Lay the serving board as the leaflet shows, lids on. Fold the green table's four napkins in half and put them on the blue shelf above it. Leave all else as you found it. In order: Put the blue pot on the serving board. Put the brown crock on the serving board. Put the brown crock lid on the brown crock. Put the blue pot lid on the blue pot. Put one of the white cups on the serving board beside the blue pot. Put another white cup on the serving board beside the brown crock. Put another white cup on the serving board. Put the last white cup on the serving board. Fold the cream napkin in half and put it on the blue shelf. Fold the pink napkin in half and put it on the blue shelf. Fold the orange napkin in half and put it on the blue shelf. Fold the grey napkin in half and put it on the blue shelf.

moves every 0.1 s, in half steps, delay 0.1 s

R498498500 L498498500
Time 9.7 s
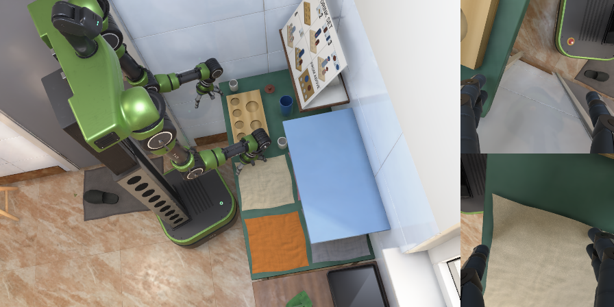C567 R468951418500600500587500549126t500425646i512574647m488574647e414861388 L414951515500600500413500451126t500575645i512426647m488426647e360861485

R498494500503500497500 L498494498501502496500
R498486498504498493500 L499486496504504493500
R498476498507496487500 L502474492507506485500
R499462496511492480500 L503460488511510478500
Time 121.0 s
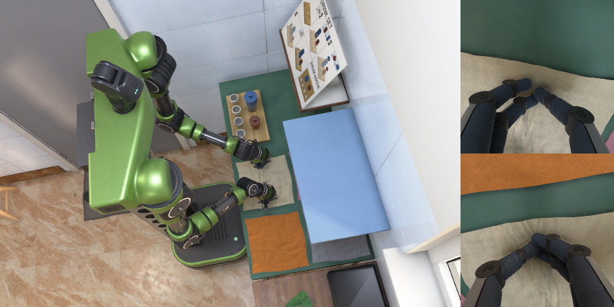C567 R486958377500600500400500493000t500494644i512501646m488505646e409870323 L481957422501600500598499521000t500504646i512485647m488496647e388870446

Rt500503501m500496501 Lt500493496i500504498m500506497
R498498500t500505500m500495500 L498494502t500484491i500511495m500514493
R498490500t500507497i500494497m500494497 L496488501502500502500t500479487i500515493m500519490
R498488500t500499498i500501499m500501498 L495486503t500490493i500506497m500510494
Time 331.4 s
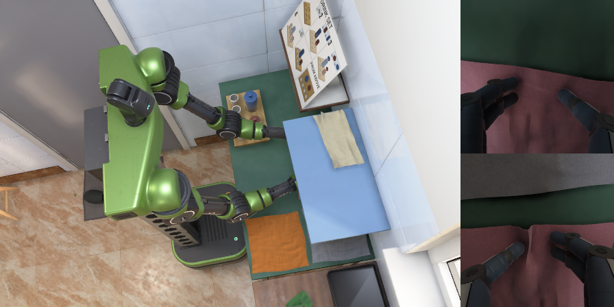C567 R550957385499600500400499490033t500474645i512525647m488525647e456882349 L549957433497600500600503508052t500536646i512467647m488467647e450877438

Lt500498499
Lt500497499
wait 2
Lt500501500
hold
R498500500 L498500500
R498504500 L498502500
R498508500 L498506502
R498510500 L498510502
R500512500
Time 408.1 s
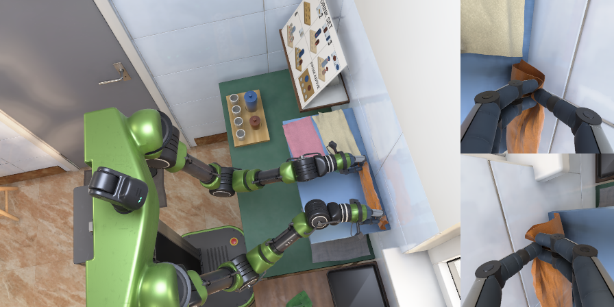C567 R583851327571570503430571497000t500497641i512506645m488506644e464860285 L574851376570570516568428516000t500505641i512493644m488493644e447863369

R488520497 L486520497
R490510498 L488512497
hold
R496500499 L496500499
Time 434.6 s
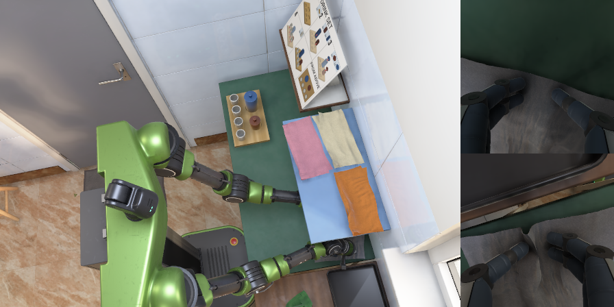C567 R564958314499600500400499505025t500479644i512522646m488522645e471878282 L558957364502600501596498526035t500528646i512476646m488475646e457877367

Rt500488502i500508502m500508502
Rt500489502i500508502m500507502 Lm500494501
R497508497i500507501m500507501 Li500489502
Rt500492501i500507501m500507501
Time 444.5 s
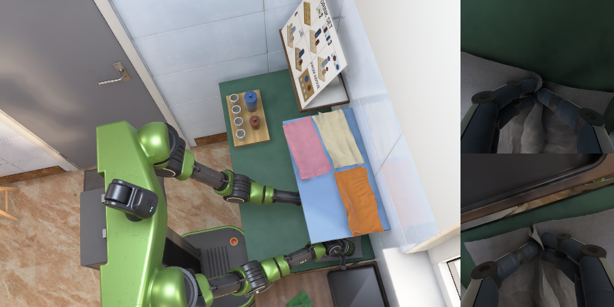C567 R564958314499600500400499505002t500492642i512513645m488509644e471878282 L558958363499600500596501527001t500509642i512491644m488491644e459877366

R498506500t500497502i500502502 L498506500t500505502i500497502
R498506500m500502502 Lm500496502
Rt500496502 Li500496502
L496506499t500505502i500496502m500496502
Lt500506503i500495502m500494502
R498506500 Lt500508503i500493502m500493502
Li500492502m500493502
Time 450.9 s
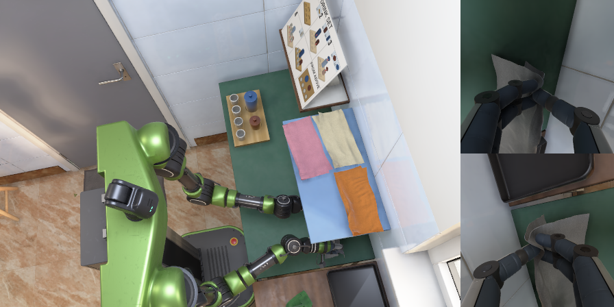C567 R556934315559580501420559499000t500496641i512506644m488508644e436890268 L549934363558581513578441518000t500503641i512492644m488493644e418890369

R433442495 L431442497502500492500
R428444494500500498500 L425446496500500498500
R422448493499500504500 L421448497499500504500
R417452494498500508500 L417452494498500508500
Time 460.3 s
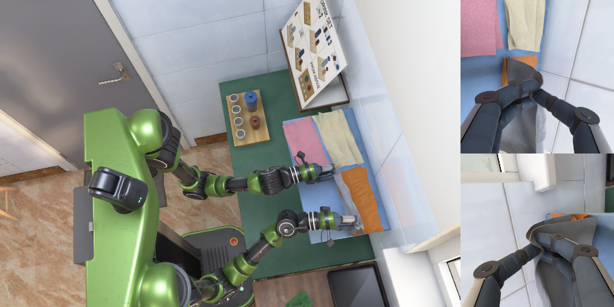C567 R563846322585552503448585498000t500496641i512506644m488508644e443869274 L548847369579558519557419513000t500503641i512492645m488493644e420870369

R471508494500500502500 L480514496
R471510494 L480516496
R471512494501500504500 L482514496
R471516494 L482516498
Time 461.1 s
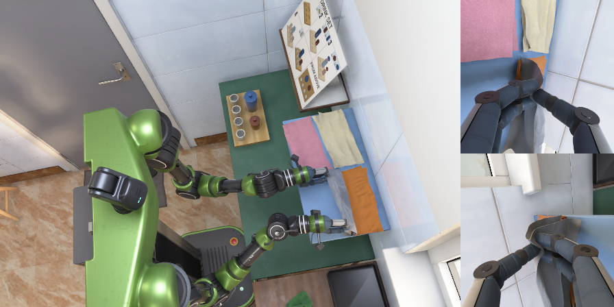C567 R555851320584555504445584498000t500496641i512506644m488508644e437870270 L543852368579558519557419513000t500503641i512492645m488493644e413871370

R486510497
hold
hold
hold
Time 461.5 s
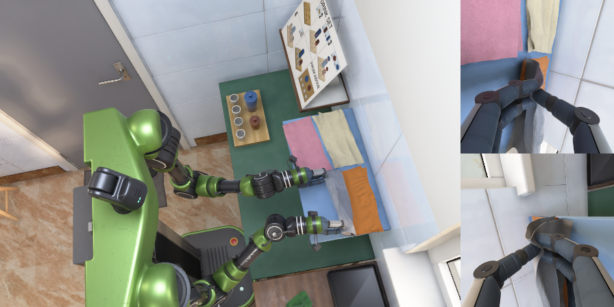C567 R553853320583556503444583498000t500496641i512506644m488508644e435870268 L542853368579558519557419513000t500503641i512492645m488493644e411871371

hold
R498494500500498500500 L498496500
R498486500500494498500 L498490500
R500476498500490498500 L498484500
R502468498501486496500 L500478500
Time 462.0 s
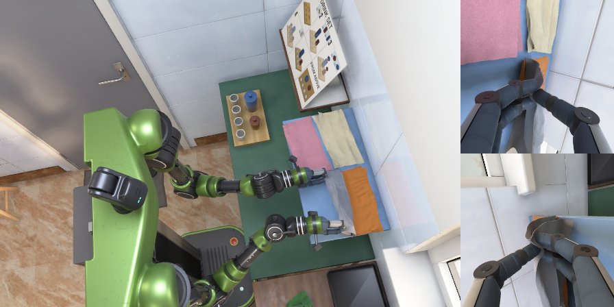C567 R553852320583556505444583497000t500496641i512506644m488508644e435870268 L542853368579558519557419513000t500503641i512492645m488493644e411871371

R502462498501484496500 L500472500
R502458500501482494500 L502470500
R504462499502480492500 L502468500
R506466499502480490500 L504468501500498502500
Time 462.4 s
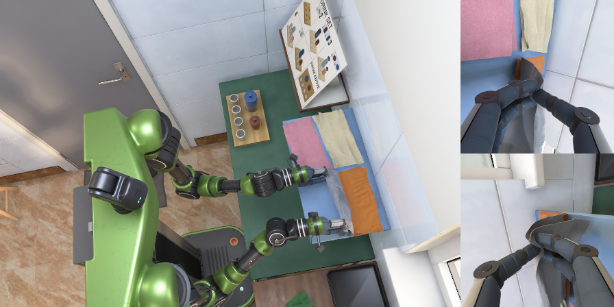C567 R554846320583554512446584493000t500496641i512506644m488508644e435870268 L542849368579558519557419513000t500503641i512492645m488493644e413871370

R507474497502482490500 L504470499
R506478499502484490500 L506472499
R506482499502486490500 L504478499
R504486499502490492500 L504482501
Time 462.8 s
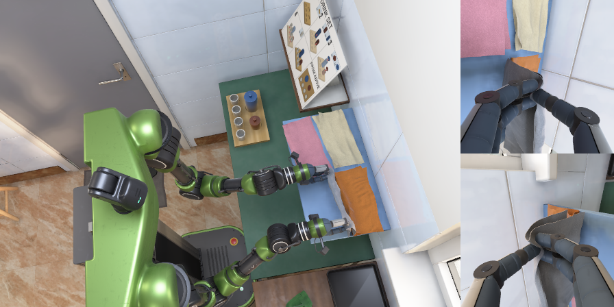C567 R555842320584550520451587489000t500496641i512506644m488508644e435870267 L544845368578559519558419514000t500503641i512492645m488493644e417870370

R502490498501494494500
hold
hold
L498498500
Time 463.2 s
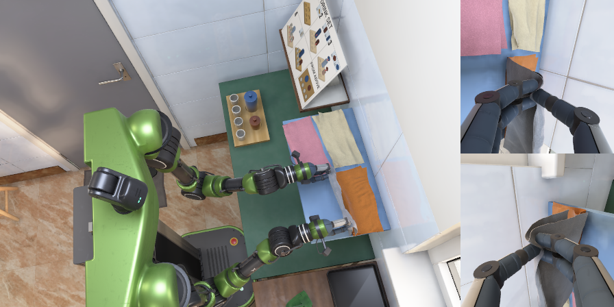C567 R556841320585547524454588488000t500496641i512506644m488508644e434870266 L544843368578559519558419514000t500503641i512492645m488493644e419870369

hold
hold
hold
hold
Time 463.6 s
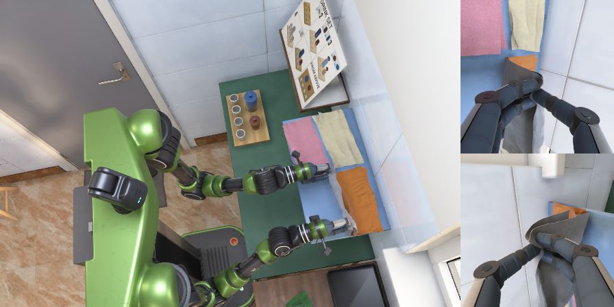C567 R556841320585547524454588488000t500496641i512506644m488508644e434870266 L544843368578559519558419514000t500503641i512492645m488493644e419870369

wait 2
R500500502 L496506499500502498500
R502504502 L496514501
R501506504 L494524501
R501510504 L490526498
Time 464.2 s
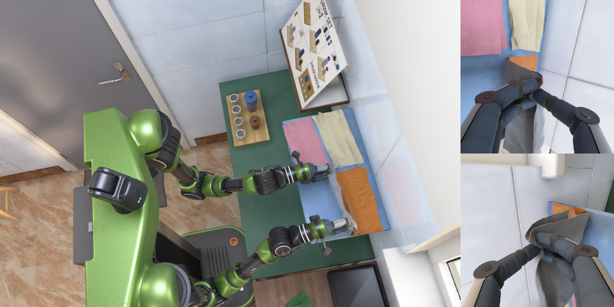C567 R556841321585547524454588488000t500496641i512506644m488508644e434870266 L544844368579559519557419513000t500503641i512492645m488493644e418870369

R499512504 L488526497
R498514502 L487526495
R496514499 L486524497
R494512499 L484522497498500500500
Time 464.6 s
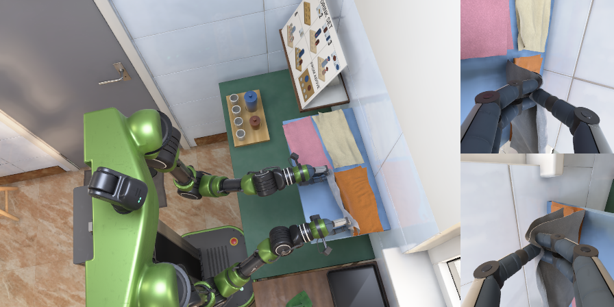C567 R556843321585547524454588488000t500496641i512506644m488508644e434870266 L543848368579559519557419513000t500503641i512492645m488493644e414871370

R490512500 L484518497
R488510499 L484516497
R484510498 L486514497
R480508496 L486512499
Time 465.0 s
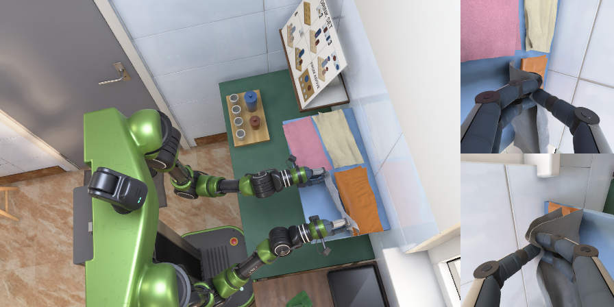C567 R556845321585547524454588488000t500496641i512506644m488508644e433871266 L541851367579559518557419514000t500503641i512492645m488493644e411871371

R479508495 L488512499
R479510495 L488510499
R480512496 L488510497
R480514496 L488508497
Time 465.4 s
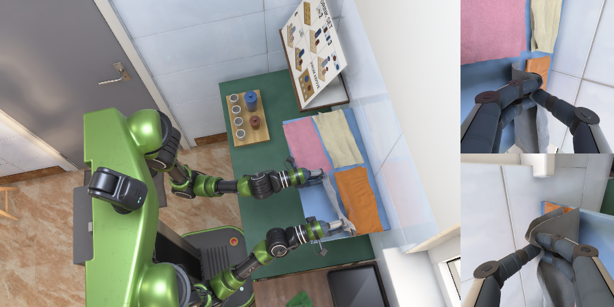C567 R553847321585547524454588488000t500496641i512506644m488508644e430871264 L539853367579559518557419514000t500503641i512492645m488493644e408871371

R482514496 L488508499
R484514497 L488508499
R488512497
hold
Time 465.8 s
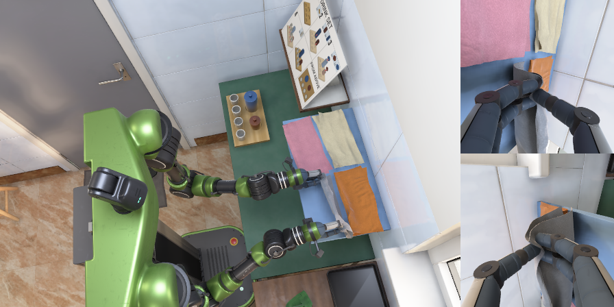C567 R551849320585547524455588488000t500496641i512506644m488508644e427871262 L538855367579559518557419514000t500503641i512492645m488493644e406871372

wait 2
L498500500
hold
R496500499
R494506499500502500500 L494502499502500500500
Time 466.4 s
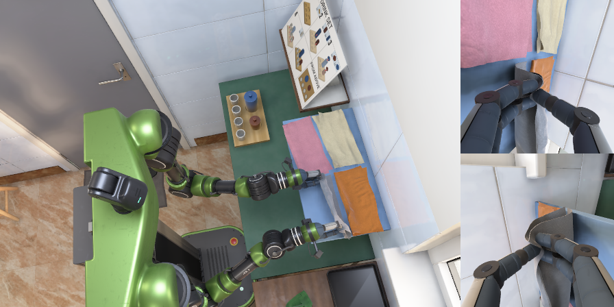C567 R550850320585547524454588488000t500496641i512506644m488508644e426871262 L537855367579559518557419514000t500503641i512492645m488493644e406871372

R492514498498504500500 L492506500
R488522499 L490510500
R482526496498506502500 L486512499
R476530497499506504500 L482516498
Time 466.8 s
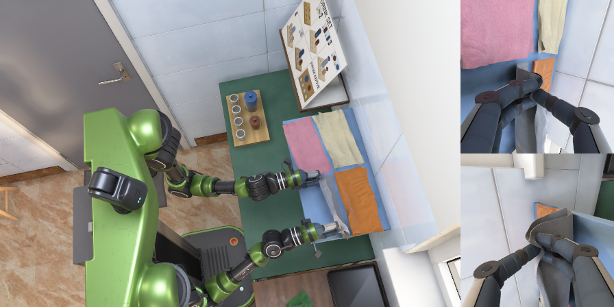C567 R549852320585547522454588488000t500496641i512506644m488508644e425871261 L537856367579559519557419513000t500503641i512492645m488493644e405871372

R473532494499506506500 L478520497
R470532495499506506500 L476524497
R468534495499506506500 L474526496
R466534495499506506500 L472528496
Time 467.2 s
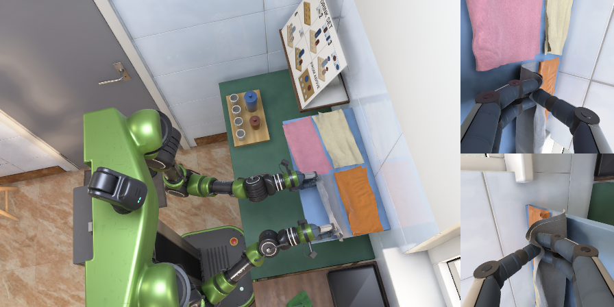C567 R546857319585549519452587488000t500496641i512506644m488508644e423871259 L534859367579559519557419513000t500503641i512492645m488493644e401870373

R466534495499506506500 L472528496
R468532495498506508500 L472526496
R470530495498506508500 L474524496
R474524496498506508500 L477520495
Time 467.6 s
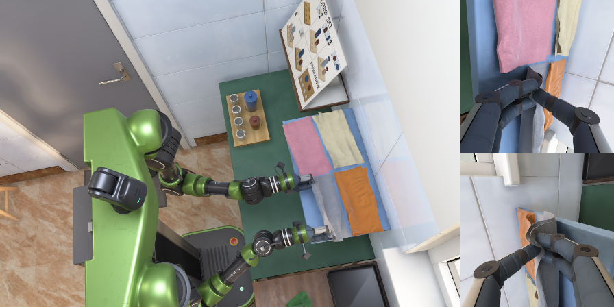C567 R541862318584552516449585489000t500496641i512506644m488508644e419870256 L530864366579559519557419513000t500503641i512492645m488493644e396870375

R476520497499506506500 L480516496
R480514498499506506500 L484510497
R484510498499506506500 L488506499
hold
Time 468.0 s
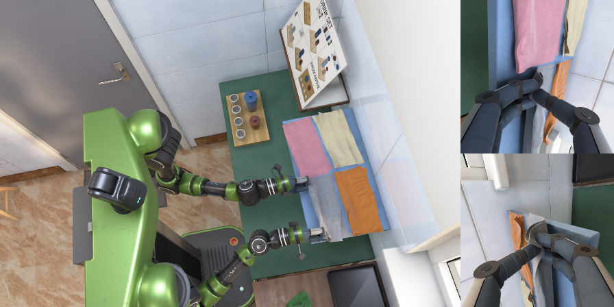C567 R537866318582556513445583490000t500496641i512506644m488508644e418870254 L527866365579559519557419513000t500503641i512492645m488493644e393869376

R494502499
L496500499
hold
hold
hold
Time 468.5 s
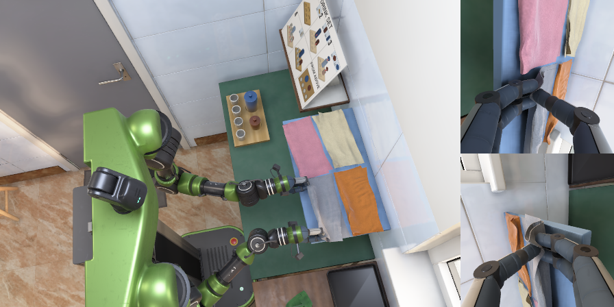C567 R536867317581557512443582491000t500496641i512506644m488508644e418870254 L527867365579559519557419513000t500503641i512492645m488493644e392869376

hold
R506488501502494498500 L504492501500498500500
R516476503503488497500 L510486502
R528462504503488495500 L520478504
R536454506502492492500 L525474506
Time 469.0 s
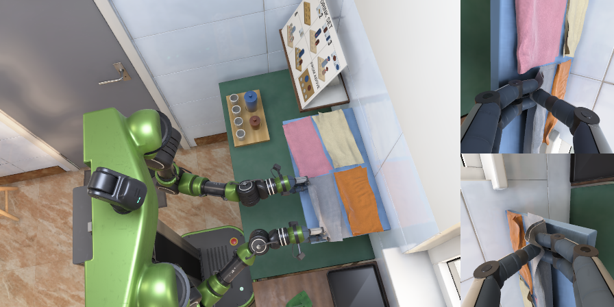C567 R538865318581557515444582490000t500496641i512506644m488508644e418870255 L528866365579559519557419514000t500503641i512492645m488493644e393869376

R539450507502496490500 L530468505
R541450507502500490500 L532464505
R541456507502500490500 L530464505
R541460507502500490500 L528466504
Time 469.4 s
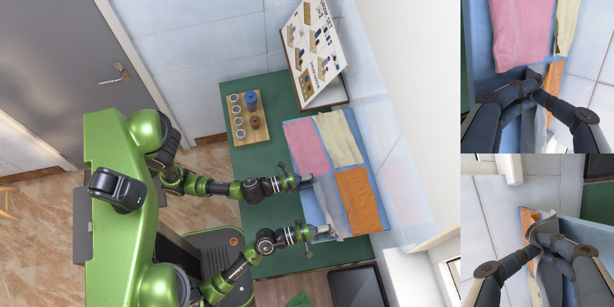C567 R544858319583553517448585490000t500496641i512506644m488508644e422871258 L532862366578559519557419514000t500503641i512492645m488493644e398870374

R539470507502500492500 L524470503
R538480506502500492500 L520476502
R532490505501500494500 L516482502
R525498506501500494500 L512488501
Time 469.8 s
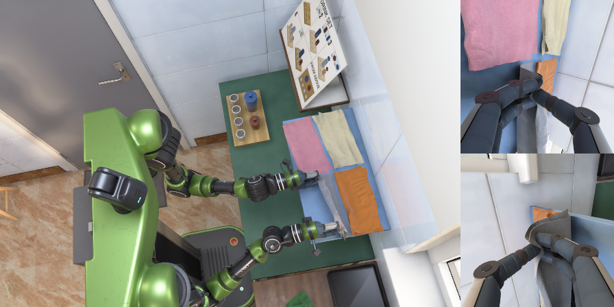C567 R551853320585549518452587490000t500496641i512506644m488508644e427871262 L536857367578559519557419514000t500503641i512492645m488493644e404871372

R516502503 L506492499
R508502502501500496500
L498496500
hold
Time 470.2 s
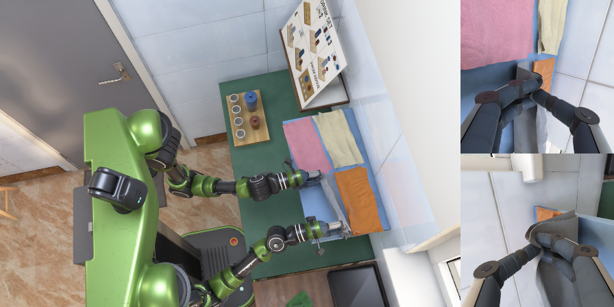C567 R554854321586547518454588491000t500496641i512506644m488508644e429871264 L538856367578559519557419514000t500503641i512492645m488493644e406871372

hold
hold
R498490502 L500496500
R498484502 L500494500
R496478501 L500492500
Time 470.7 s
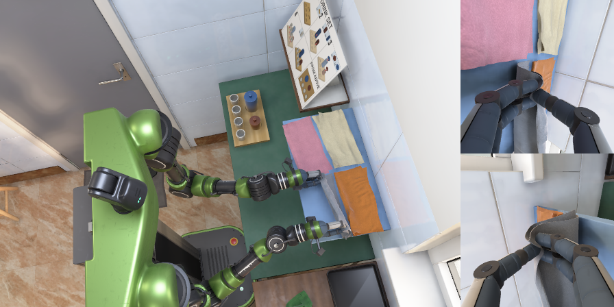C567 R554854321587547518454588491000t500496641i512506644m488508644e429871264 L538856367579559519557419514000t500503641i512492645m488493644e406871372

R496478499498500500500
R494484499
R492492498
R490502498 L496502501
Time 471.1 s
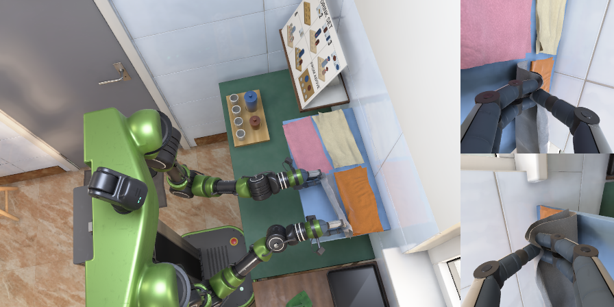C567 R554851321587547518454588490000t500496641i512506644m488508644e430871264 L538855367579559519557419514000t500503641i512492645m488493644e407871372

R486510497 L496504501
R484516497500500502500 L494506501
R482520496499500504500 L490508500
R480522496499500506500 L486510499
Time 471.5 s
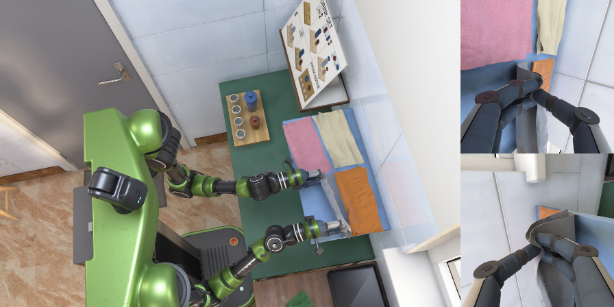C567 R552852321586547518454588490000t500496641i512506644m488508644e429871263 L538856367579559519557419514000t500503641i512492645m488493644e406871372

R477528495499500506500 L482514498
R473532494499500506500 L478518497
R469534493499500506500 L474522496
R466536495501500506500 L472526496
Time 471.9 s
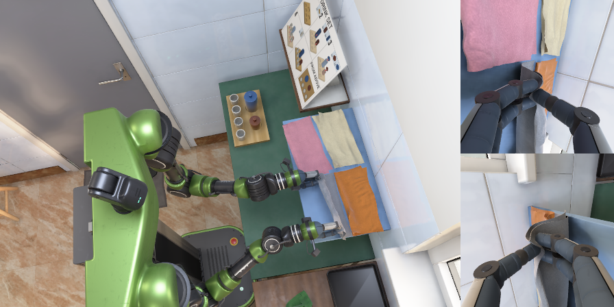C567 R549856320585550517451587490000t500496641i512506644m488508644e426871261 L536858367579559519557419514000t500503641i512492645m488493644e403871373

R464536494499500506500 L470528495
R464536494499500506500 L468530495
R464532494498500508500 L470528495
R468528495 L470526495
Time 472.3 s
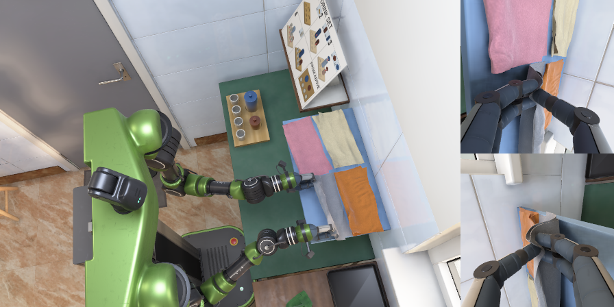C567 R544862319583552517449585489000t500496641i512506644m488508644e422871258 L532862367579559519557419514000t500503641i512492645m488493644e398870374

R473522494498500508500 L475522494
R479516495499500506500 L479518495
R484510498499500506500 L482512496
R488506499
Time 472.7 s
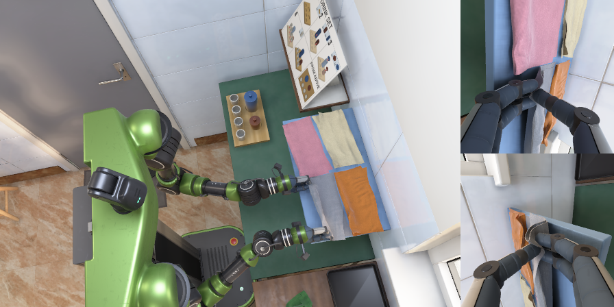C567 R540866318581556517445583489000t500496641i512506644m488508644e419870256 L528866366579559519557419514000t500503641i512492645m488493644e394869376

hold
hold
hold
hold
R496498499
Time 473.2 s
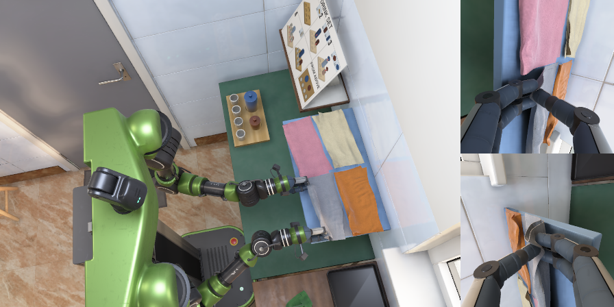C567 R539867318580557516444582488000t500496641i512506644m488508644e418870255 L527867366579559519557419514000t500503641i512492645m488493644e392869376

R494500499500502500500 L498498500498502498500
R488500497500504498500 L496498499
R486500497501504496500 L496500499499502496500
R482500496501504496500 L494500499501500496500
R482500496501504496500 L494500499501500496500
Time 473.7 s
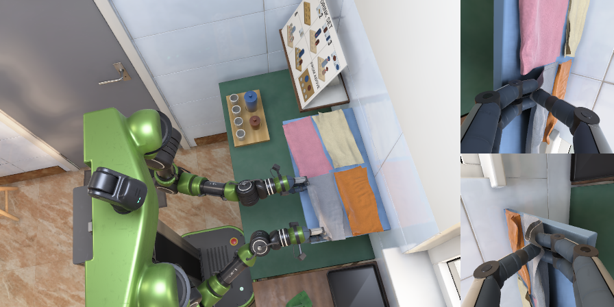C567 R538867318581556515445583489000t500496641i512506644m488508644e418870254 L527867366579558518556418514000t500503641i512492645m488493644e392869376

R484500497501504496500 L494500499501500496500
R486500497 L496498499501500496500
R490500498500502498500
hold
